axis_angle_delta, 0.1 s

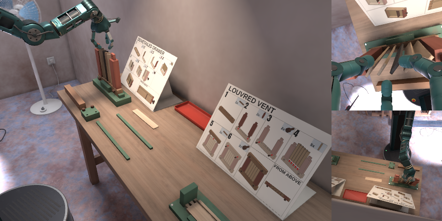R 690 -122 284, 22 10 -97, -88 -40 -24, 44, tips 0 -31 152, 26 15 152, -26 15 152. Base. Camera -231 -1141 737, 69 48 -55, 56 -83 -1

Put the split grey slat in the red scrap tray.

position: 0.0 0.0 -1.5; gripper: 4.5; thumb: 0.0 0.0 -0.1; index: 0.0 0.1 0.0; middle: 0.0 0.1 0.0
